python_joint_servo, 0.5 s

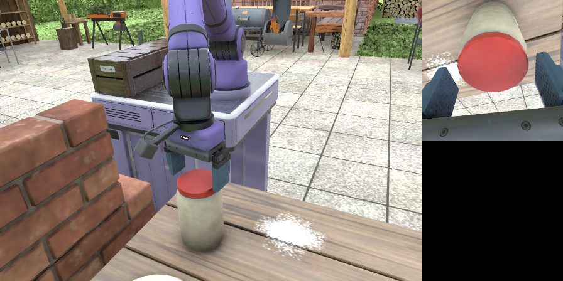R joints 80 48 18 78 -16 56 -141, 489 -756 1042, 0 0 -100, -99 14 0, 92. Camera 747 -1163 1358, -43 78 -46, 89 46 -5
arm.servo_j([1.402, 0.844, 0.321, 1.369, -0.286, 0.971, -2.455])
arm.gripper.move(0.092)

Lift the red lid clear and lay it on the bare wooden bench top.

arm.servo_j([1.405, 0.851, 0.322, 1.378, -0.286, 0.949, -2.455])
arm.gripper.move(0.068)
